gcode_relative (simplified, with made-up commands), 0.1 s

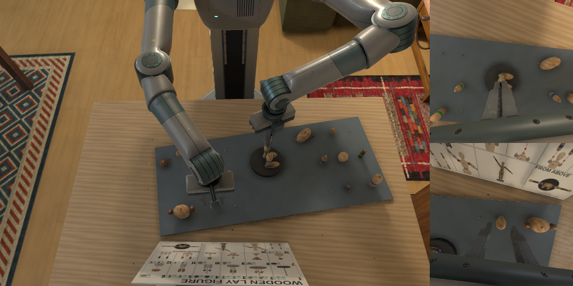R 801 -64 111, 0 0 -100, 10 -99 0, 44. L 598 115 138, 0 0 -100, -42 91 0, 4. Base. Camera 1128 7 1089, -48 -6 -88, -3 100 -6

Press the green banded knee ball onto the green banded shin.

T2 G91 G1 X0.0 Y-0.2 Z-2.5 A0.0 B0.0 C0.0 S0.0
